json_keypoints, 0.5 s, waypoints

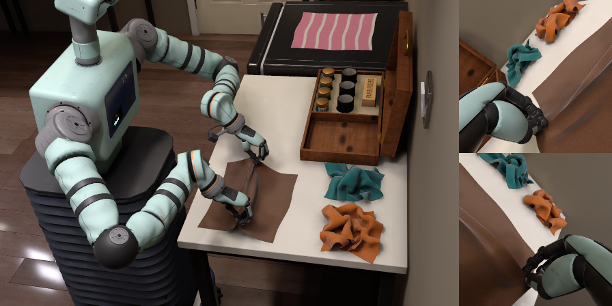R 439 -159 51, 0 0 -100, 100 0 0, 0, tips 14 40 101, 22 45 104, 4 46 104. L 434 75 51, 0 0 -100, -100 0 0, 0, tips 12 -44 100, 18 -41 103, 3 -47 104. Base. Camera 753 -1133 1087, -24 74 -62, 97 23 -10
{"right": {"points": [439.0, -159.2, 170.5, 429.3, -159.2, 50.5, 449.3, -159.1, 50.5], "thumb": [13.8, 39.5, 101.4], "index": [21.9, 45.5, 104.0], "middle": [3.6, 46.1, 103.7]}, "left": {"points": [433.6, 74.8, 170.8, 423.8, 75.0, 50.8, 443.8, 75.0, 50.8], "thumb": [11.6, -44.3, 100.0], "index": [18.1, -40.6, 102.5], "middle": [2.7, -46.6, 104.0]}, "base": [0.0, 0.0, 0.000]}

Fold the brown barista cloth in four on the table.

{"right": {"points": [449.5, -159.4, 220.0, 439.7, -159.6, 100.0, 459.7, -159.5, 100.0], "thumb": [16.4, 60.1, 89.7], "index": [16.7, 29.7, 96.5], "middle": [3.9, 38.5, 100.3]}, "left": {"points": [446.6, 75.0, 220.1, 436.6, 75.4, 100.1, 456.6, 75.5, 100.1], "thumb": [15.9, -60.9, 90.0], "index": [16.8, -29.8, 96.2], "middle": [3.7, -39.3, 100.5]}, "base": [0.0, -0.1, 0.000]}
